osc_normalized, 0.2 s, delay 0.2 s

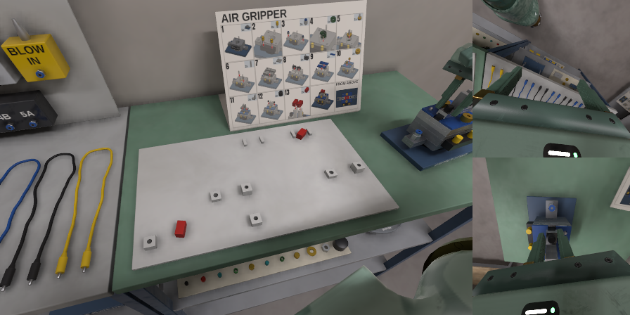R 308 -680 994, 2 1 -100, 99 12 2, 24. L 268 410 1123, 0 0 -100, 0 100 0, 110. Base. Head -29 49. Camera 156 -38 1319, 58 -32 -75, -48 -88 0

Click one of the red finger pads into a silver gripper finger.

[0.010, 0.126, 0.087, -0.001, -0.001, 0.118, 0.22, 0.000, 0.000, 0.000, 0.000, 0.000, 0.000, -1.00, 0.000, 0.000, 0.000, 0.000, 0.000]
